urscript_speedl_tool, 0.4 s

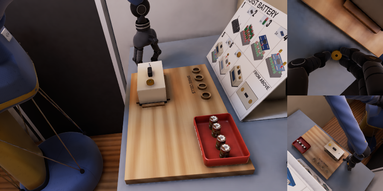R -47 492 810, 0 100 0, -85 0 -53, 20, tips 0 -21 177, 15 21 178, -15 21 178. Base. Camera 515, -9 64 76, 99 15 0

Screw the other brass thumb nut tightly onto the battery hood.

speedl(in_tool([0.000, 0.000, 0.000, 0.00, 0.00, 0.00]), a=5)
rq_move(255)
set_thumb([0.000, 0.021, -0.009])
set_index([0.000, -0.016, -0.005])
set_middle([0.000, -0.014, -0.006])
set_base([0.000, 0.000, 0.000])
